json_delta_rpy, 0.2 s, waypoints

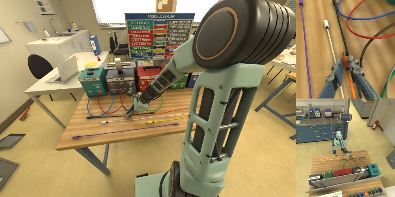R 443 186 35, 18 56 -81, 98 -8 17, 16. Base. Head -9 41. Camera 4 122 547, 74 -11 -66, -15 -99 0

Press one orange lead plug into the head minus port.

{"arm": {"position": {"x": -0.7, "y": 9.5, "z": 30.1}, "rotation": {"roll": 0.0, "pitch": 0.0, "yaw": -1.2}, "grip": 0.00}, "base": {"forward": 0.1, "left": 0.0, "turn_left": 0.0}, "head": {"pan": 0.1, "tilt": 0.0}}
